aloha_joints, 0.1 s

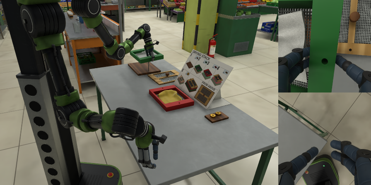R joints 35 8 107 50 -107 89, 503 -394 151, 26 0 -97, -33 -94 -9, 22, tips 0 -20 146, 12 19 146, -12 19 147. L joints 62 28 83 32 -114 64, 396 711 168, 10 31 -95, 49 -85 -22, 39, tips 0 27 144, 12 -29 147, -12 -28 147. Torso joints 695. Base. Camera 544 -994 746, -13 88 -46, 99 14 -1
[1.080, 0.496, 1.453, 0.564, -1.983, 1.123, 0.31, 0.000, 0.027, 0.144, 0.012, -0.029, 0.147, -0.012, -0.028, 0.147, 0.617, 0.140, 1.865, 0.874, -1.874, 1.545, 0.18, 0.000, -0.020, 0.146, 0.012, 0.019, 0.146, -0.012, 0.019, 0.147, 0.695, 0.000, 0.000, 0.000]

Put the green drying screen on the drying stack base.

[1.142, 0.649, 1.191, 0.514, -1.957, 1.009, 0.18, 0.000, 0.005, 0.137, 0.012, -0.005, 0.138, -0.012, -0.007, 0.139, 0.617, 0.141, 1.864, 0.873, -1.874, 1.544, 0.18, 0.000, -0.020, 0.146, 0.012, 0.019, 0.147, -0.012, 0.020, 0.146, 0.695, 0.000, 0.000, 0.000]
